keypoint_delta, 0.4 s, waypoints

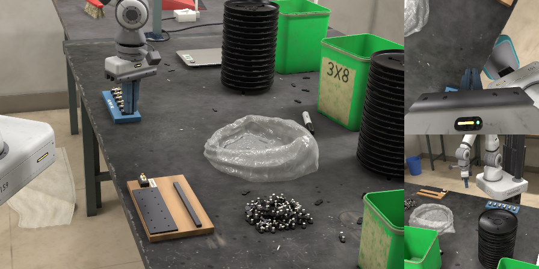R -148 515 1269, -4 100 3, -73 -1 -69, 4. Camera 1385, 1 42 91, 100 -3 0

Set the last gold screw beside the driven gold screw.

R478512612490500502511501489
